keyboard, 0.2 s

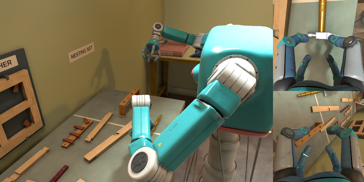R 66 417 1258, -26 66 -70, -95 -32 5, 50, tips 0 -32 123, 31 0 123, 0 32 123, -32 0 123. L 3 614 784, 1 94 35, 93 -13 34, 55, tips 0 35 123, 34 0 123, 0 -34 123, -34 0 123. Base. Camera 1482, -2 45 89, 100 4 0

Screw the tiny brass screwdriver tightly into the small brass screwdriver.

L> a5 r21 s13 i9 j1 x1
